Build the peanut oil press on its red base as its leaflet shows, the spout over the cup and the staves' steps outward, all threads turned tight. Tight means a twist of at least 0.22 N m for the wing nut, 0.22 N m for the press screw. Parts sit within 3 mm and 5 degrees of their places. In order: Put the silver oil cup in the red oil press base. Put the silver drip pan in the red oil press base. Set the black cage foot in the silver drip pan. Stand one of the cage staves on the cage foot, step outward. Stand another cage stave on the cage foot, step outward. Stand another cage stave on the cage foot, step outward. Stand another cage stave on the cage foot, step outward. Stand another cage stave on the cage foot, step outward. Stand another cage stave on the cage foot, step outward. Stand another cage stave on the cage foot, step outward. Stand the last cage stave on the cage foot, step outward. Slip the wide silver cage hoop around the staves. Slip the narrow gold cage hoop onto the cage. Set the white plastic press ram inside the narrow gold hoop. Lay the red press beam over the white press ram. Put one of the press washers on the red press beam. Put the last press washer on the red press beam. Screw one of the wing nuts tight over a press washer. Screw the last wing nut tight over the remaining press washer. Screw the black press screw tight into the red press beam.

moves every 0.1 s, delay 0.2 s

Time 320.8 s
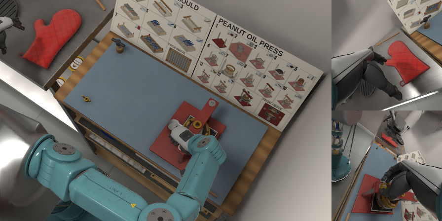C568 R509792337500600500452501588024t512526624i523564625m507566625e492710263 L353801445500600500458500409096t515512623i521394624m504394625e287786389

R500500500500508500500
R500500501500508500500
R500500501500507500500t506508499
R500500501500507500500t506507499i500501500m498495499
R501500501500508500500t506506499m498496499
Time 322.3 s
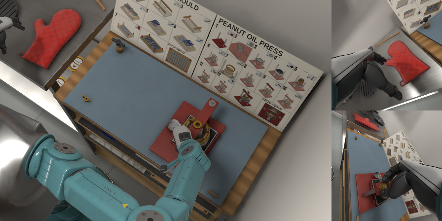C568 R508792337500600500488500599023t508526624i523562625m508567626e488702262 L353801445500600500458500409096t515512623i521394624m504394625e287786389

R502500500500508500500t508504500i500501500
R500500500500499500500
hold
hold
hold
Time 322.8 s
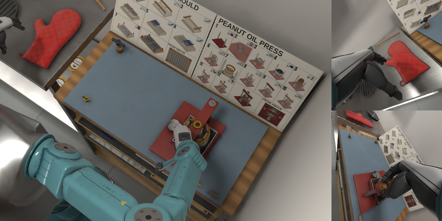C568 R508792337500600500492500600024t507526624i523564625m508567626e488702262 L353801445500600500458500409096t515512623i521394624m504394625e287786389

hold
R501500500500506500500
R502500500500511500500
R502500501500513499500t508505500
R502500501500513499500
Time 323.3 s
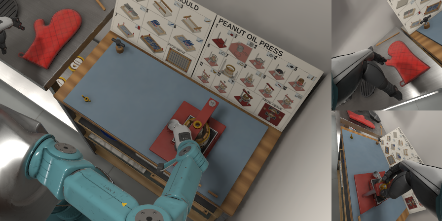C568 R508792337499600500496500600024t507526624i523564625m508567626e488700263 L353801445500600500458500409096t515512623i521394624m504394625e287786389

R502500500500510500500
R502500500500507500500
R502500500500506500500
R501500500500498500500
hold
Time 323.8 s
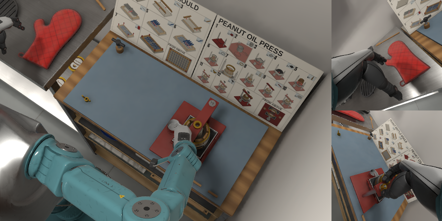C568 R508792337500600500512500599025t505526624i523564625m509567626e487695266 L353801445500600500458500409096t515512623i521394624m504394625e287786389

hold
hold
hold
R502500499500490500500t509505500m499497499
R502500498500478499500t509502500i500503500m499500499
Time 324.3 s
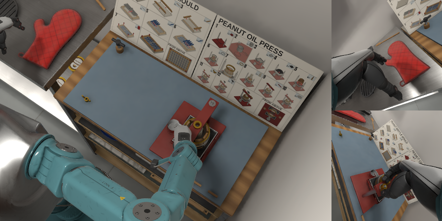C568 R508792337500600500508500600025t506526624i523564625m508567626e487697264 L353801445500600500458500409096t515512623i521394624m504394625e287786389

R502499498500473499500t508499500i500505500m499503500
R501498499500473500500t505497500i500506500m499504500e508520500
R500494499500476500500t503496500m499503500
R500490500499480500500t501498500
R499486501499489500500
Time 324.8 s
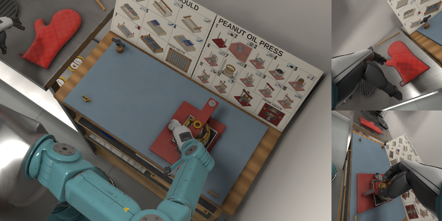C568 R509791337500600500468500595030t515524624i523569625m507570625e490708261 L353801445500600500458500409096t515512623i521394624m504394625e287786389

R497484504500498500500
R490490511500504500500
R483500519500507500500
R475511529500510501500
R470516535500512500500
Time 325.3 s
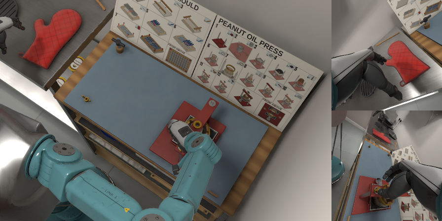C568 R506786340501600500459501591032t515523624i524570625m507571625e491707262 L353801445500600500458500409096t515512623i521394624m504394625e287786389

R471516534501512500500
R474514530501511500500
R476513527501510500500e513493531
R475512524501509501500e513502526
R476511522501508501500e512527511
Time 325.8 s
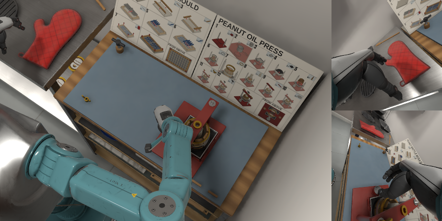C568 R492793356501600499478501598032t515523624i524570625m507571625e498706275 L353801445500600500458500409096t515512623i521394624m504394625e287786390

R479510522501508500500e512549500
R476513526501510500500
R469516531501513499500
R463518533501514499500
R460517533501515499500
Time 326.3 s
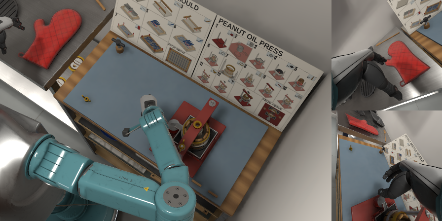C568 R479800369499600500494500600032t515523624i523570625m507571625e503737280 L353801445500600500458500409096t515512623i521394624m504394625e287786389

R458518530501514500500
R456519528501514500500
R455519526500514499500e463556547
R454519525500514499500e459547546
R454519523500513499500
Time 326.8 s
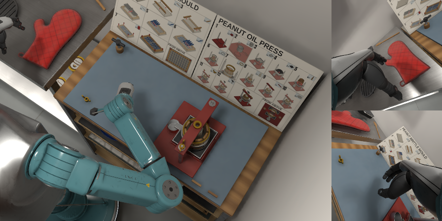C568 R457810385500600501521499598032t515523624i523570625m507571625e488779302 L353801445500600500458500409096t515512623i521394624m504394625e287786389

R453519521501513499500
R452518521501513499500
R452518520501514500500
R457520519501512500500e455514526
R464525516500510500500e463509519
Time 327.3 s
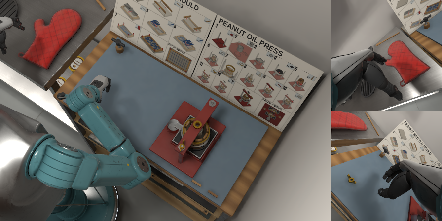C568 R430821398501600502547498588032t515523624i523570625m507571625e462796321 L353801445500600500458500409096t515512623i521394624m504394625e287786389

R476528511500507500500e474506509
R486529505501504500500e485505500
R495523501
R499513500
R500505500
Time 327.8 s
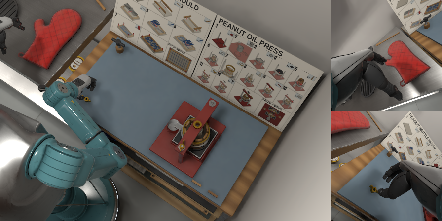C568 R418834403502600502557497582032t515523624i523570625m507571625e450799326 L353801445500600500458500409096t515512623i521394624m504394625e287786389

R500502500
hold
hold
hold
R498505498499499500500t500502500i500498500m500498500
R496510496t500505499i500499500
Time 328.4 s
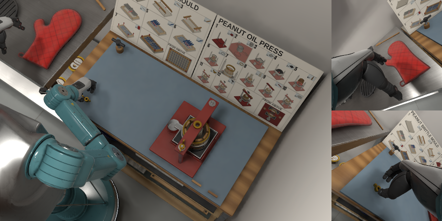C568 R419836403502600502557497582032t515523624i523570625m507571625e450799325 L353801445500600500458500409096t515512623i521394624m504394625e287786389

R497514496500499500500t500502500m500498500
R499515498t500503499
R500512499t500506499i500497500m500497499
R500506500t500499500i500501500m500499500
Ri500499500
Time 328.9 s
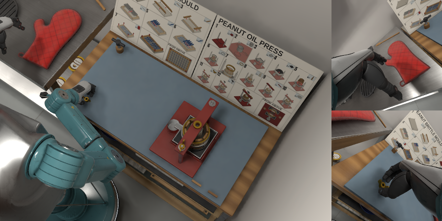C568 R417842402502600502556498583025t515528624i523569625m507568625e449800323 L353801445500600500458500409096t515512623i521394624m504394625e287786389

R500501500m500501500
Rm500501500
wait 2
Rt500504500i500496500m500495500
hold
Ri500496500m500495500
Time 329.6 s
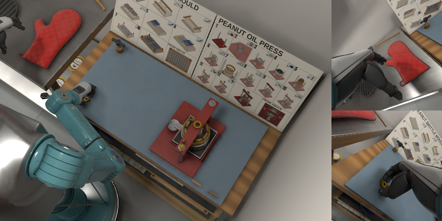C568 R417843402502600502556498583027t515526624i523568625m507568625e449800323 L353801445500600500458500409096t515512623i521394624m504394625e287786389

Rt500503500i500496500m500495500
Rt500503500i500496500m500495500
Ri500496500m500495500
Rt500503500i500496500m500495500
Rt500498500i500496500m499500500
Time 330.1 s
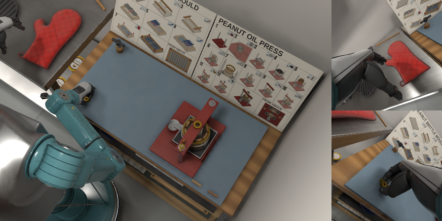C568 R417843402502600502556498583014t515531624i523561625m507560625e449800323 L353801445500600500458500409096t515512623i521394624m504394625e287786389

Ri500495500
Rt500503500i500499500m500497499
Rt500509498i499498499m500495498
hold
Rt500507498
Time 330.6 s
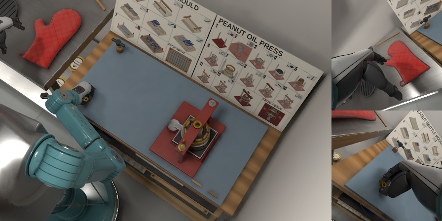C568 R417842402502600502556498583012t515531624i524557625m506557625e449800323 L353801445500600500458500409096t515512623i521394624m504394625e287786389

Rt500507498
Rt501508498i500496498m500495498
hold
hold
R500496500i499497499
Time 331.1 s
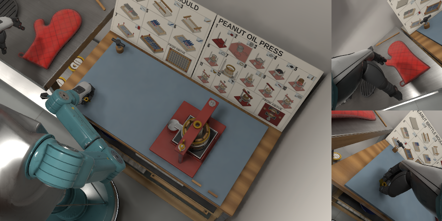C568 R417843402502600502556498583011t515532624i524557625m506557625e449800323 L353801445500600500458500409096t515512623i521394624m504394625e287786389

R501492500
R507489499500501500500
R515488497500503500500
R529484494500505500500
R541480492500508500500e524494491
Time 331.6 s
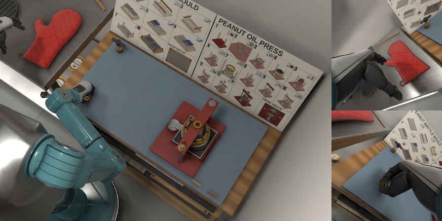C568 R420838401502600502557498582011t516531624i523558625m506557625e451800322 L353801445500600500458500409096t515512623i521394624m504394625e287786389

R548478490500509500500e528492490
R550477490500510500500t500509497e527491489
R550477490499510500500t500510497e526491489
R550477490499509500500t500511497m499494498e525489489
R550477489500509499500t500512496i499495498e524488489
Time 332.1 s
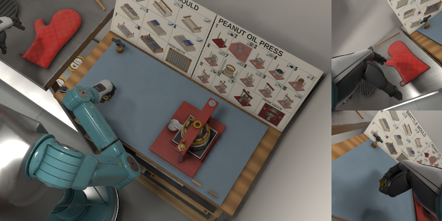C568 R447826395501600501571498570010t516532624i523558625m506557625e465796316 L353801445500600500458500409096t515512623i521394624m504394625e287786389

R550476489500510499500m500493497e524487489
R550476490500510500500t500512497
R550477490500510500500
R550477489499510500500
R550477490499509499500
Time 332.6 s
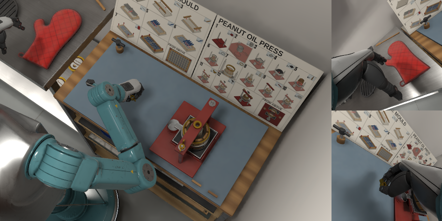C568 R474813390502600501582498557010t516532624i523557624m507557625e477789310 L353801445500600500458500409096t515512623i521394624m504394625e287786389

R550477490500509499500
R550477489500510500500e520482492
R550476489500510500500i500496499
R550476490500510499500
R550477490500510499500
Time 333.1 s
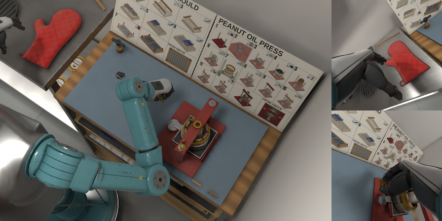C568 R498802385502600501590498543010t516532624i523557625m507557625e487780306 L353801445500600500458500409096t515512623i521394624m504394625e287786389

R550477490500510499500
R551476490500509499500
R550477490500509500500
R546479490500509500500
R539483491500508499500
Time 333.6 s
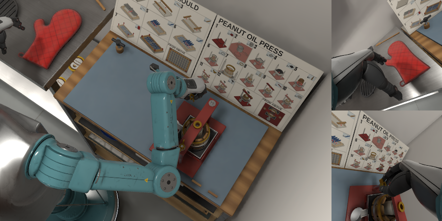C568 R525790379502600500596498527010t516532624i524558625m507557625e494772306 L353801445500600500458500409096t515512623i521394624m504394625e287786389

R528495494500505499500e506490500
R516506497500503499500
R507510499
R502508500
R500504500
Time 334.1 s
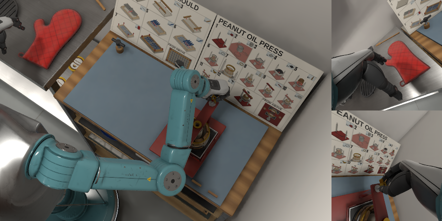C568 R538788377503600500598498518010t516532624i524558625m507557625e496768306 L353801445500600500458500409096t515512623i521394624m504394625e287786389

hold
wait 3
R499501499
R498501499499500501500
R498502499498500501500
R498502499
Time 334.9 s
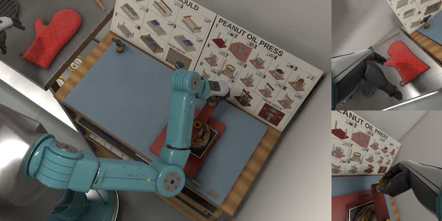C568 R538789376502600499598498518010t516532624i524558625m507557625e496768306 L353801445500600500458500409096t515512623i521394624m504394625e287786389

R499502499
R500502500
R500504500
R500505500
R500505500
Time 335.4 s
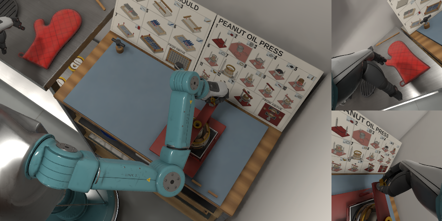C568 R537790376502600498598498518010t516532624i524558625m507557625e496769306 L353801445500600500458500409096t515512623i521394624m504394625e287786389

R500505500
R500505500
hold
R500500500
hold
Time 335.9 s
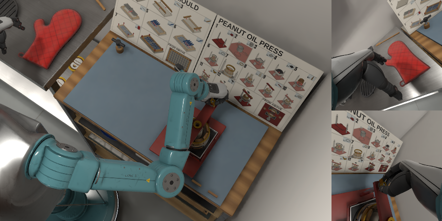C568 R537793376502600498598498518010t516532624i524558625m507557625e495770305 L353801445500600500458500409096t515512623i521394624m504394625e287786389

Rt500512496i499497499m499492496
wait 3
Rm499493497
R500500501t500506499i500499500m500497499
R501500502t500499500i500501500m501500500
R502500502m500501500
R503500503501500501500t500499500i500502500m500502500
R503499504t500499500i500503500m500502500
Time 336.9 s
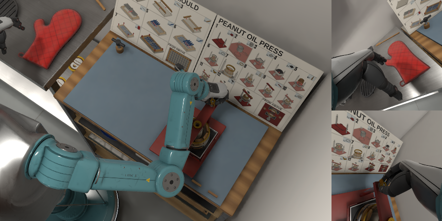C568 R538792376502600498598498518013t515530625i524558625m507558625e496769306 L353801445500600500458500409096t515512623i521394624m504394625e287786389

R504499504t500498500i500504500m500504500
R505499505501500500500t500493499i500510500m500511500
R506498506502500501500t500486499i500515500m500516500
R506499508t500485499i500513501m500514500
R508499510t500491500i500508500m500509500
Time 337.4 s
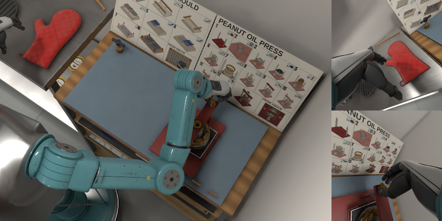C568 R540792379500600500598500518038t515518624i524572625m507572625e496769308 L353801445500600500458500409096t515512623i521394624m504394625e287786389

R513500510500497500500t500500501
R517500508500493500500t500504500
R518500500500491499500t500504500
R517500491500491499500t501506500
R511501484500491500500t500506500
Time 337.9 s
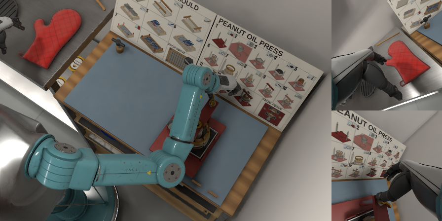C568 R546792383500600500596500526050t515512624i524577625m507578625e497767312 L353801445500600500458500409096t515512623i521394624m504394625e287786389

R503501480500491500500t498506500
R493500481500491500500t496505499
R485500485500490500500t495502499
R479501493500490500500t494499500
R477502503500490500500t496495500
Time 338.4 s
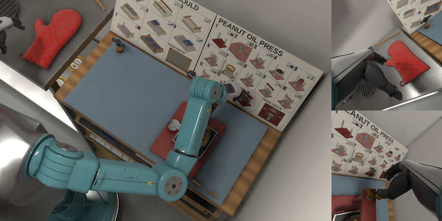C568 R546792375500600500591500542040t516523624i524577625m507578625e498766300 L353801445500600500458500409096t515512623i521394624m504394625e287786389

R480501513500491500500t498494501
R486501520500491500500t500494501
R495500523500491500500t502495501
R504500522500491500500t504497500
R513500517500491500500t506499500
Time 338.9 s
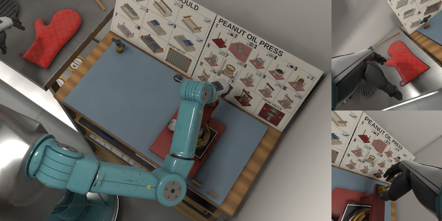C568 R538792381501600500582499557047t510515624i524577625m507578625e497767301 L353801445500600500458500409096t515512623i521394624m504394625e287786389

R518500510500491500500t506502500
R520500501500491500500t504504500
R518500492500491500500t502506500
R512500484500492500500t499507500
R504501479500491500500t497506499
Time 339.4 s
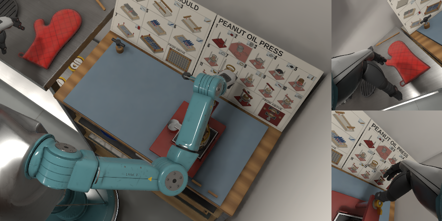C568 R546792385500600500571500570050t520512625i524577625m507578625e499764305 L353801445500600500458500409096t515512623i521394624m504394625e287786389

R494501479500491499500t494504499
R485501483500491500500t493499500
R479501490500491500500t493495500
R476501500500490500500t496493501
R479501511500490500500t499493501
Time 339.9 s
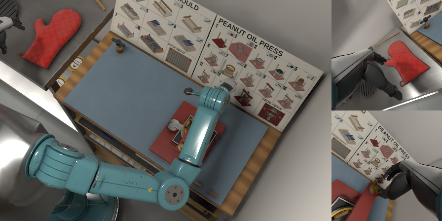C568 R542792377500600501560499580040t514522623i524577625m507578625e499762294 L353801445500600500458500409096t515512623i521394624m504394625e287786389

R484501518500491501500t501494501
R493500521500491501500t503496500
R502500522500491500500t505499500
R511500518500491500500t505502500
R516500512500492500500t505505500
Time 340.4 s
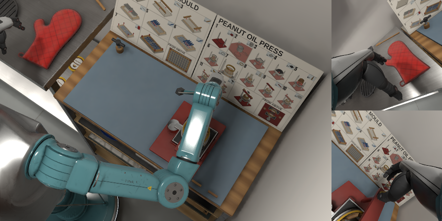C568 R537793387500600500543500590052t513510624i524577625m507578625e499764300 L353801445500600500458500409096t515512623i521394624m504394625e287786389

R519500502500492500500t502507500
R518500492500491499500t500508500
R513500484500491499500t498507500
R506500479500491499500t495505500
R496502478500491500500t494501500
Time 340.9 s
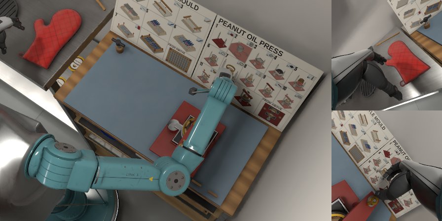C568 R544792385500600500528500596042t520520624i524577625m507578625e500761304 L353801445500600500458500409096t515512623i521394624m504394625e287786389

R487502480500490500500t493497500
R479502488499490500500t496495500
R476501497499491500500t499494500
R478500507500491501500t501494500
R483500515500491501500t503495501
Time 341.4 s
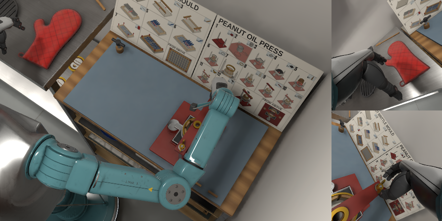C568 R537793379501600500513500599043t511519624i524577625m507578625e500761295 L353801445500600500458500409096t515512623i521394624m504394625e287786389

R491500521500491500500t504498501
R500500522500491500500t505501501
R509500518500491500500t505504500
R516501512500492500500t503506500
R519500502500492500500t500508499
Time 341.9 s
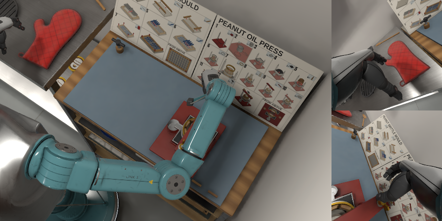C568 R534793388500600500494500600051t519511625i524577625m507578625e500762306 L353801445500600500458500409096t515512623i521394624m504394625e287786389

R518500493500491500500t497507499
R514500485501491499500t495505499
R508501479500491499500t494501500
R499502476499491500500t493498500
R489502479500490500500t495495500
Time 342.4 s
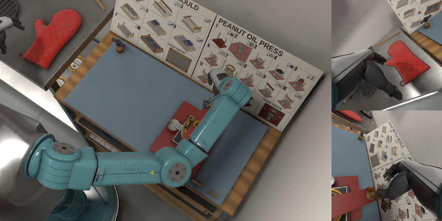C568 R540793384500600501480499598040t517523624i524577625m507578625e501759310 L353801445500600500458500409096t515512623i521394624m504394625e287786389

R481501486500490500500t498494501
R477500495500491500500t501494501
R478500506500492500500t503495501
R482501513500491500500t504498500
R489501518500491501500t505500500
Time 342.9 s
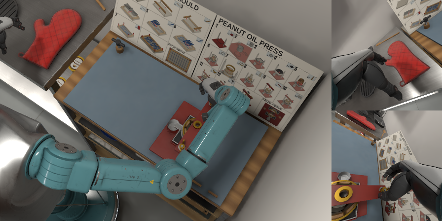C568 R532793379501600501464500593048t510514624i524577625m507578625e501760303 L353801445500600500458500409096t515512623i521394624m504394625e287786389

R499500521500492501500t505503500
R509499519500495500500t504506500
R516499514t501507500
R517500506t497507500
R513500499t495505500
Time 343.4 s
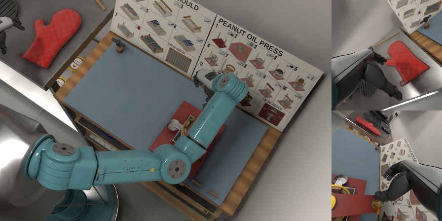C568 R532793388500600500454500589047t521515625i524577625m507578625e500758316 L353801445500600500458500409096t515512623i521394624m504394625e287786389

R504500498t493504499
R496501500t491501499
R495501501t491499499
hold
Rt499497500
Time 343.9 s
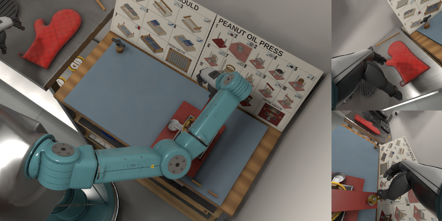C568 R532793388500600500454500589043t514520624i524577625m507578625e501758316 L353801445500600500458500409096t515512623i521394624m504394625e287786389

hold
Rt501496501
Rt501496501
R501495499t502504501i500495500m500494500
R501487499t501510500i500489500m500489500
R501484497500498500500t501511500i500489500m500488500
R501488493500494500500t501504499i500499500m500498499
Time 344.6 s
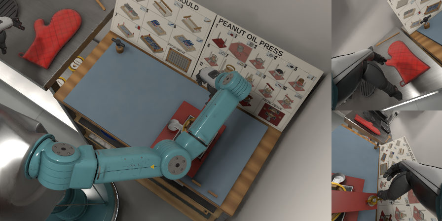C568 R533791388500600500454500589036t515522625i524572625m507572625e501757316 L353801445500600500458500409096t515512623i521394624m504394625e287786389

R503494488500490501500t501500500i500499500m500498500
R506498482500486501500t500500499m500499500
R507500478499484500500t500506499i499495499m500495499
R507500478499484500500t500502500i500497500m500498500
R505503482499487500500t500503500i500499500m500498500
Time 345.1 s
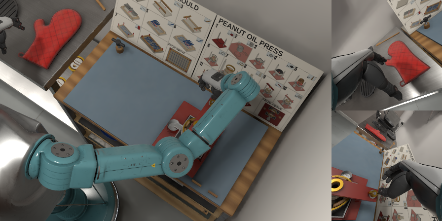C568 R535788379500600500435500576021t515529623i524565625m507565625e502753317 L353801445500600500458500409096t515512623i521394624m504394625e287786389

R503509490500492500500t500498501m500501501
R502512496t500501500i500499500m500499500
R500510499t500506499i499497500m500497499
R500506500499500500500t500500501i500500501m500501500
Ri500501500m500501500
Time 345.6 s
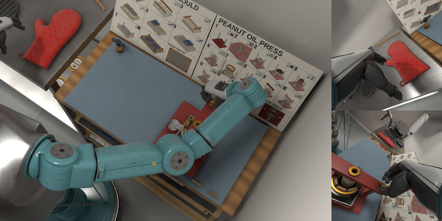C568 R536791375500600500428500569018t515531624i524564625m507563625e503752318 L353801445500600500458500409096t515512623i521394624m504394625e287786389

Rt500496501
hold
hold
R499501501500515499500
R498501502500530499500
R498500500501536500500
